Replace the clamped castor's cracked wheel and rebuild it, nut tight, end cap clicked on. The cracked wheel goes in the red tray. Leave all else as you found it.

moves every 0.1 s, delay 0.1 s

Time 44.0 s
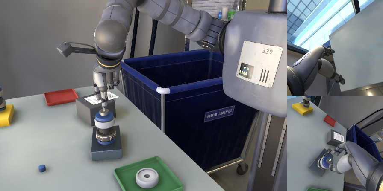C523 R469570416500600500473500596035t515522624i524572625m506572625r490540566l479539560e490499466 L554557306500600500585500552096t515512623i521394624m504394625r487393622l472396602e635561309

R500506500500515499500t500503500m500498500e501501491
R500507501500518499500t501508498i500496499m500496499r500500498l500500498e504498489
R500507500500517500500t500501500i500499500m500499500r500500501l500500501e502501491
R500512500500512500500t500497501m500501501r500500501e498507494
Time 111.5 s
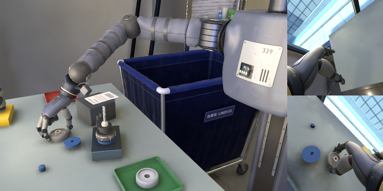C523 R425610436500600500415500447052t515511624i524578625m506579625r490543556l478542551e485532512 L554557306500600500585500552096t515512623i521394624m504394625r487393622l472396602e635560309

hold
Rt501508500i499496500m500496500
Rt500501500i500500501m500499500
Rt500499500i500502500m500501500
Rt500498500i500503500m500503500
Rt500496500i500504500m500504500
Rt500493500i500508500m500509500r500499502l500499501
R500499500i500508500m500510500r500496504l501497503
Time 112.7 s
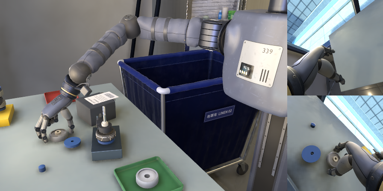C523 R425610436500600500415500447073t515503625i524590626m506592626r490541561l479540556e485532512 L554557306500600500585500552096t515512623i521394624m504394625r487393622l472396602e635560309

R500492500r500501503
R501486500r500500502
R501480500l500500502
R500480500r500499501
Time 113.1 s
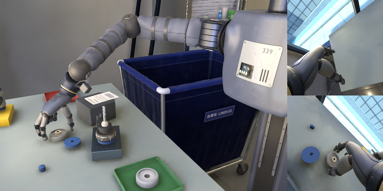C523 R425606436500600500415500447072t515503625i524590626m506590626r490542564l478540558e486530514 L554557306500600500585500552096t515512623i521394624m504394625r487393622l472396602e635560309

R500483500r500499501e502490502
R500489500l501499501
R500493500r500499501
R500497500
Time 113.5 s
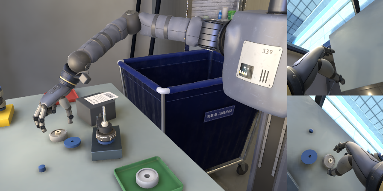C523 R425599435500600500415500447072t515503625i524590626m506590626r490541565l479539559e486527514 L554557306500600500585500552096t515512623i521394624m504394625r487393622l472396602e635561309

hold
R500499500
hold
hold
Ri499501500m500499500
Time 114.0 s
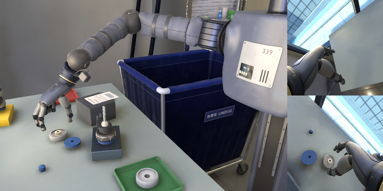C523 R425599435500600500415500447072t515503625i524590626m506590626r490540566l479539560e486527514 L554557306500600500585500552096t515512623i521394624m504394625r487393622l472396602e635561309

Rt500497500i497505500m499487497
Rt500491500i495511500m498466482
Rt500487499i493513498m499460463
Rt500489498i494509497m501469459
Rm501487472
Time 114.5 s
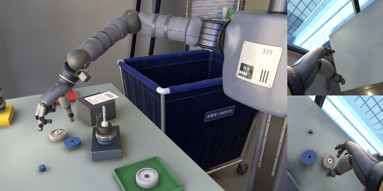C523 R425599435500600500415500447069t515492624i517602625m505550597r490540566l479539560e486527514 L554557306500600500585500552096t515512623i521394624m504394625r487393622l472396602e635561309

Rm501497488
Rm500499494
Rm500500495
hold
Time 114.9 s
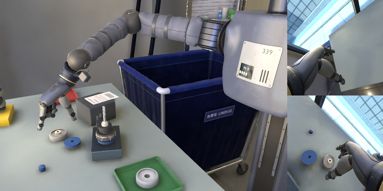C523 R425599435500600500415500447069t515488623i515601625m506543577r490540566l479539560e486527514 L554557306500600500585500552096t515512623i521394624m504394625r487393622l472396602e635561309

hold
R503491499t500513501i500494500
R508482497t501517500i500489500
R521477491t500516495
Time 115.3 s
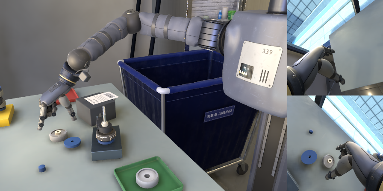C523 R426597435500600500415500447060t515495624i515597626m506544574r490540566l479539560e487526515 L554557306500600500585500552096t515512623i521394624m504394625r487393622l472396602e635561309

R534476485t500513488i500490490
R541475481t500511485i500488483
R543475481t501511488i501489484e502486499
R544475481t501513493i501490491
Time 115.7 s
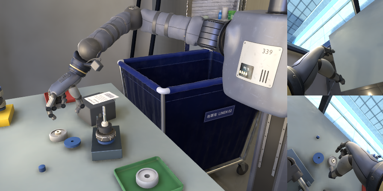C523 R438588430500600500415500447035t516512613i515582616m506544574r490540566l479539560e488523517 L554557306500600500585500552096t515512623i521394624m504394625r487393622l472396602e635561309

R544475481i501490498
R544475480t501504500i501495500
R542476481i501495500
R534481485t500499500i500496500e499485489
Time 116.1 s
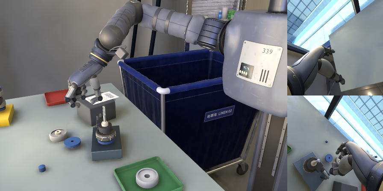C523 R457577422499600500415499447018t517524606i517570608m506544574r490540566l479539560e488518515 L554557306500600500585500552096t515512623i521394624m504394625r487393622l472396602e635560309

R524486489i500496500e500487491
R515491494t500503500
R509495496i500499500
R504498498t500502499i500497499r500500499l500500499
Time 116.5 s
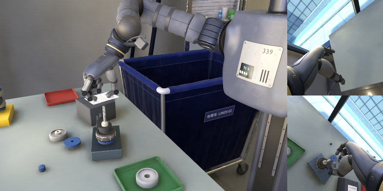C523 R468570417500600500415500447016t517524607i517566608m506543574r490540566l479539560e488513511 L554557306500600500585500552096t515512623i521394624m504394625r487393622l472396602e635561309

Rt500502500i500500499r500501500l500501500
Rt500502499i500498499r500501500
Rt501501500i500501500r500500501
hold
Rl500499500
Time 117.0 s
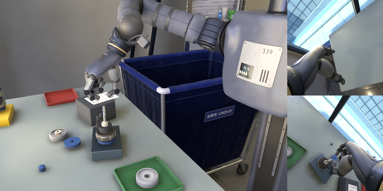C523 R469570416500600500415500447012t518528606i518566607m506543574r490540566l479540560e488512511 L554557306500600500585500552096t515512623i521394624m504394625r487393622l472396602e635561309

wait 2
R500509501
R499519501
R498530501
R498536501
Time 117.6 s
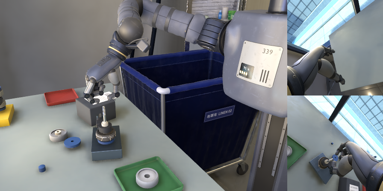C523 R469575417500600500415500447012t518528606i518566607m506543574r490540566l478539560e487515510 L554557306500600500585500552096t515512623i521394624m504394625r487393622l472396602e635561309

R499535501e495513496
R500528500e496509496
R501519500e498505497
R501513500e498507498
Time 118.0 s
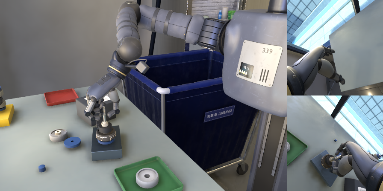C523 R468589417500600500415500447012t518528606i518566607m506543574r490540566l478539560e485520509 L554557306500600500585500552096t515512623i521394624m504394625r487393622l472396602e635560309

R500508500e499504499
R500506500
R500503500
hold
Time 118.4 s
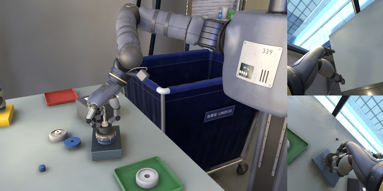C523 R469592417500600500415500447012t518528606i518566607m506543574r490540566l478539560e485521508 L554557306500600500585500552096t515512623i521394624m504394625r487393622l472396602e635561309

hold
Rt500505500i500496500
hold
Ri501496500
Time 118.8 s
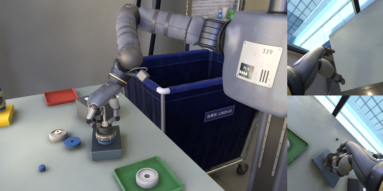C523 R469592417500600500415500447008t518530606i518564607m506543574r490540566l478539560e485521508 L554557306500600500585500552096t515512623i521394624m504394625r487393622l472396602e635561309

Rt500498500i501496501
Ri501496501
Rt500499500i499500500
Rt500503499i500499499m500500499r500500498l500501499
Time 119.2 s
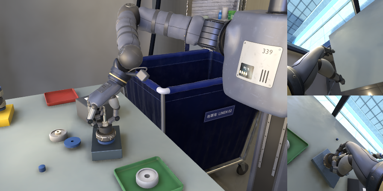C523 R468592417500600500415500447008t518529607i519561608m506543574r490540566l478539560e485521508 L554557306500600500585500552096t515512623i521394624m504394625r487393622l472396602e635561309

Rt500504498i500498498m500500497r500500497l501500497
R500496500t500504499i500496499r500500497l501501497
R500488500m500500497r500500497
R500475500t500503499i501496499m500500497r500500497l500500498
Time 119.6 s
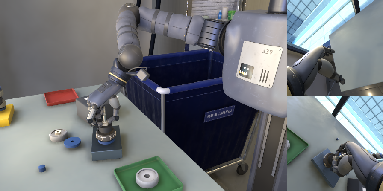C523 R469591417500600500415500447006t518531606i518561608m506543571r490540563l479539557e485521508 L554557306500600500585500552096t515512623i521394624m504394625r487393622l472396602e635561309

R500463500m500500497r500500497l500500498
R497455499m500500497r500500497l500500498e506481505
R491451498e506480502
R477458494m500500497r500501498l500501498e504483497
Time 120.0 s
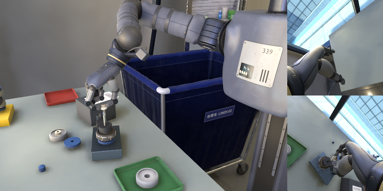C523 R468575417500600500415500447006t518531607i518561608m506544567r490540560l479540554e487516510 L554557306500600500585500552096t515512623i521394624m504394625r487393622l472396602e635560309

R461475490e499492489
R450490488e495498484
R446498487m500501499r499501499l500501499
R445502487
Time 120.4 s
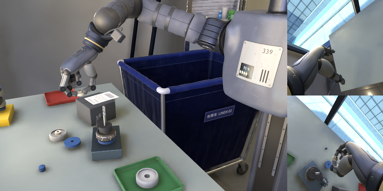C523 R451565412501600500415501447006t518532606i518561608m506544565r490541558l478541553e487511506 L554557306500600500585500552096t515512623i521394624m504394625r487393622l472396602e635560309

R446504487
R450513488e492510473
R457527489e492515473
R469541492e493519479
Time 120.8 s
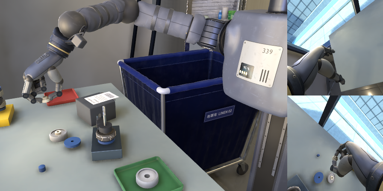C523 R429569407501600500415501447006t518532606i518561608m506544564r490542558l478542552e483515495 L554557306500600500585500552096t515512623i521394624m504394625r487393622l472396602e635560309

R482551496
R493555499
R499557501
R500555500
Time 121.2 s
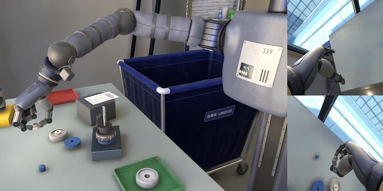C523 R422590405501600500415501447006t518532606i518561608m506544564r490542558l478542552e480524488 L554557306500600500585500552096t515512623i521394624m504394625r487393622l472396602e635560309

R500552500e498522492
R501543500e499517493
R501531500e499514494
R500520500e500511496
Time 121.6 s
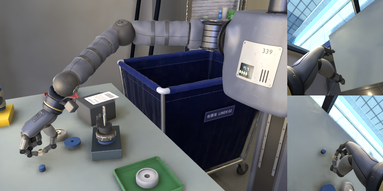C523 R422610405500600500415500447006t518532606i518561608m506544564r490542558l478542552e479534485 L554557306500600500585500552096t515512623i521394624m504394625r487393622l472396602e635560309

R500512500e500506497
R500506500
R500501500
hold
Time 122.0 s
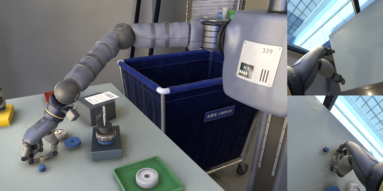C523 R422615405500600500415500447006t518532606i518561608m506544564r490542558l478542552e479537484 L554557306500600500585500552096t515512623i521394624m504394625r487393622l472396602e635560309

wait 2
Rt500501499i500498499
Rt500501500i500499500
Rt500498500i500501500
Rt500497501i500503500
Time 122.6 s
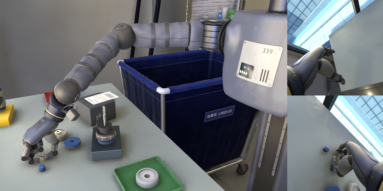C523 R422615405500600500415500447007t518531607i518562608m506544564r490542558l478542552e479537484 L554557306500600500585500552096t515512623i521394624m504394625r487393622l472396602e635560309

Rt500496500i500504500
hold
Rt500499499
hold
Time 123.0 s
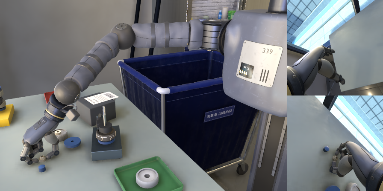C523 R422615405500600500415500447013t518527607i518565608m506544564r490542558l478542552e479537484 L554557306500600500585500552096t515512623i521394624m504394625r487393622l472396602e635560309

R500497500
R500492500
R500486500i500501500m500499503r500500502l500500502
R500480500i499501500m500500506l500500503
R500479500m500499507r501497504l501498504
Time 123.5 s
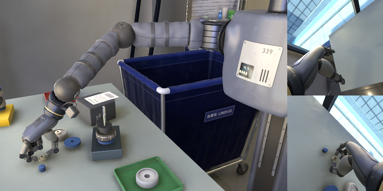C523 R422612405500600500415500447012t518528606i518566608m506544565r490542558l478542553e479535485 L554557306500600500585500552096t515512623i521394624m504394625r487393622l472396602e635560309

R500483500m500500506r501497504l500499503
R500489500m500500504
R500493500r500500502l500500502
R500496500r499502503l501499503
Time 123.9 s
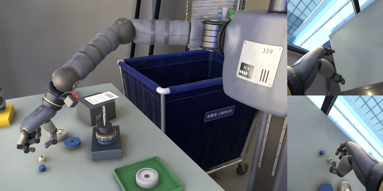C523 R422605405500600500415500447012t518528606i517567608m506543573r491539563l478540557e480532486 L554557306500600500585500552096t515512623i521394624m504394625r487393622l472396602e635560309

Rm500500501
Rr500501501
Rr500500501
hold
Rt500500502i500501502m500500501
Rt500494509i499508510m500501511
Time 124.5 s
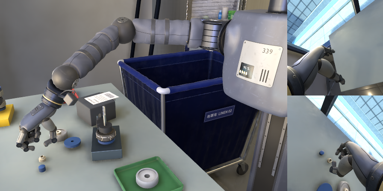C523 R422604405500600500415500447013t518528606i517567608m506543574r490540566l479539560e480532486 L554557306500600500585500552096t515512623i521394624m504394625r487393622l472396602e635560309

Rt500480517i500522517m499514535
Rt498468515i503533513m499537546
Rt500468507i507528504m501557536
Rt498481500i506514499m501547516
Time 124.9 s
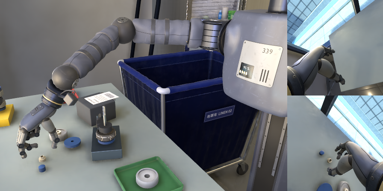C523 R422604405500600500415500447078t517497625i520601625m505578623r490540566l479539560e480532486 L554557306500600500585500552096t515512623i521394624m504394625r487393622l472396602e635560309

Rt498491498i504505499m501528502
Rt498497499
hold
hold
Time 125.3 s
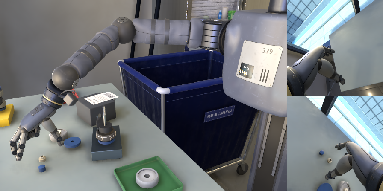C523 R422604405500600500415500447096t515488623i524606624m506606625r490540566l479539560e480532486 L554557306500600500585500552096t515512623i521394624m504394625r487393622l472396602e635560309

hold
R500489501t500510501i500496501m500495500
R500477501t500517501i500488501m500488500e501486503
R500463500t500516501i500487501m500488500
R501454500t500514500i500489500m500488500
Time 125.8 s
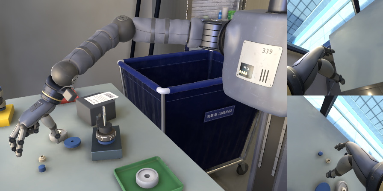C523 R422599405500600500415500447088t515497624i524600626m506600625r490540566l479539560e480529487 L554557306500600500585500552096t515512623i521394624m504394625r487393622l472396602e635560309

R503448500t500507500i500489500m500488500
R507447501t500502500i500496500m500493500e505475507
R518452504t500506500i500499500m500498500r500500499l500500499
R531459508t500502500i500498500m500497500r500501500l500499500
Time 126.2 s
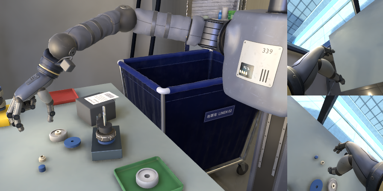C523 R424576406500600500415500447062t515509624i524586626m506585625r490540566l479539560e482517492 L554557306500600500585500552096t515512623i521394624m504394625r487393622l472396602e635560309

R543474511t500502500i500496500m500496500r500501500
R550487512
R554497512t500503500i500500499m500499500l500501500e509491526
R554500512t500499500i500498500r500499500e509492523
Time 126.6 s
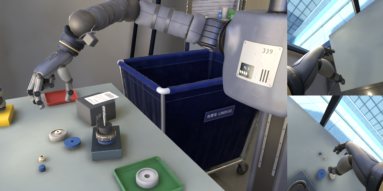C523 R443566410499600500415499447056t515512624i524583626m506582625r490541566l479538560e485512503 L554557306500600500585500552096t515512623i521394624m504394625r487393622l472396602e635560309

R553501512t500499500e508494520
R549502512
R538505509
R525509506
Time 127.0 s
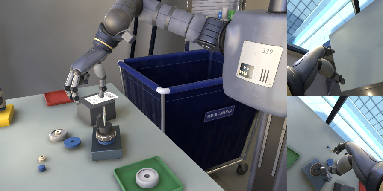C523 R464566415499600500415499447055t515512624i524581626m506582625r490540566l478539560e488511510 L554557306500600500585500552096t515512623i521394624m504394625r487393622l472396602e635560309

R512510502
R504508501
hold
R500501500
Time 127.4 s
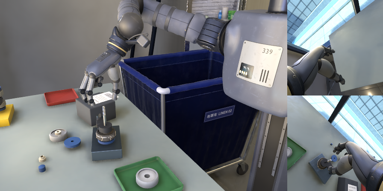C523 R469570417500600500415500447055t515512624i524581626m506582625r490540566l478539560e488512511 L554557306500600500585500552096t515512623i521394624m504394625r487393622l472396602e635560309

hold
hold
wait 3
R500510500
R500522500
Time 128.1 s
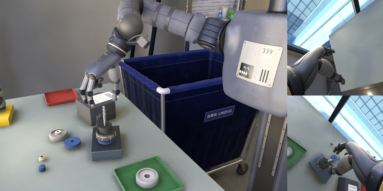C523 R469570416500600500415500447055t515512624i524581626m506582625r490540566l478539560e488512511 L554557306500600500585500552096t515512623i521394624m504394625r487393622l472396602e635560309

R500535500e495511496
R500540500e495512495
R501537500
R501528500
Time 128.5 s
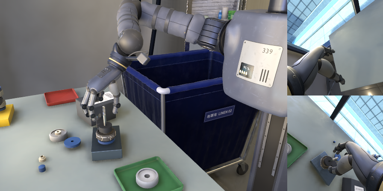C523 R469585416500600500415500447055t515512624i524581626m506582625r490540566l478539560e486518508 L554557306500600500585500552096t515512623i521394624m504394625r487393622l472396602e635561309

R500517500
R500509501
R500503501
R500501500
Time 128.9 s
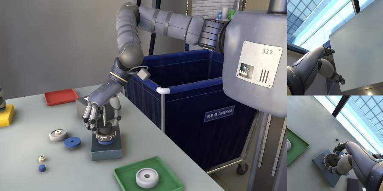C523 R469591416500600500415500447055t515512624i524581626m506582625r490540566l478539560e485520508 L554557306500600500585500552096t515512623i521394624m504394625r487393622l472396602e635561309

hold
hold
Rt500504500i500496500m500496500
Rt500505500i500495500m500495500
Rt500505500i500495500m500495500
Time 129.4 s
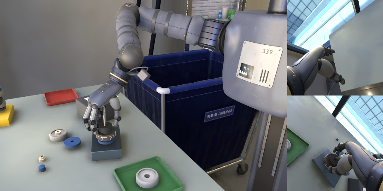C523 R469592416500600500415500447051t515513624i524579626m506580625r490540566l478539560e485521508 L554557306500600500585500552096t515512623i521394624m504394625r487393622l472396602e635561309

Rt500504500i500494500m500495500
Rt500504500i500494500m500495500
Ri500494500m500495500
Rt500504500i500494500m500495500
